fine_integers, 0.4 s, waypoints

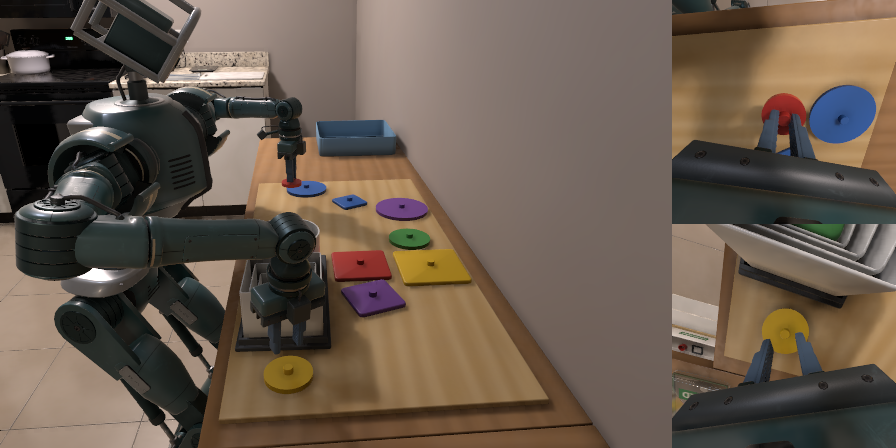R 401 -337 88, -10 11 -99, 76 65 0, 32. L 251 437 103, -1 1 -100, 10 100 0, 16. Base. Camera 570 -1016 625, -11 90 -42, 99 12 0
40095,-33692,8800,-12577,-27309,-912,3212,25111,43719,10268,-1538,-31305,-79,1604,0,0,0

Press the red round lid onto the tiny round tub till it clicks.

40093,-33694,8808,-12577,-27304,-927,3212,31862,29979,13793,-1541,-31342,15,806,-14,-3,-1
